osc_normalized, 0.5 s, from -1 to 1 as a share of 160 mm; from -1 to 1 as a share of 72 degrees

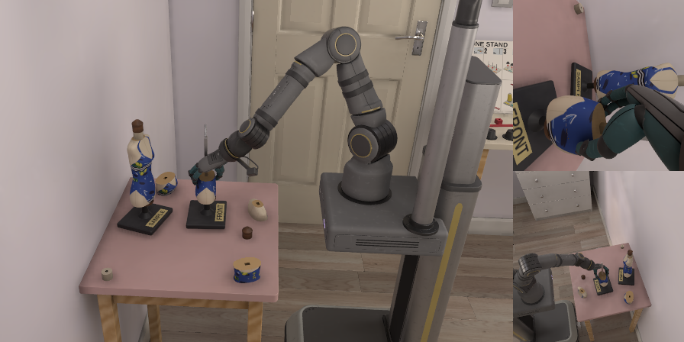R 503 13 869, 18 -48 -86, 95 32 2, 47, tips 12 8 105, 20 70 105, 5 65 106. Base. Camera 343 1286 1627, 1 -87 -50, -100 -3 3

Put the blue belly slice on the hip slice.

[-0.013, 0.092, 0.059, 0.047, 0.019, 0.028, -0.51, 0.000, -0.079, 0.000, 0.001, 0.069, 0.000, 0.000, 0.079, 0.001, 0.000, 0.000, 0.000]
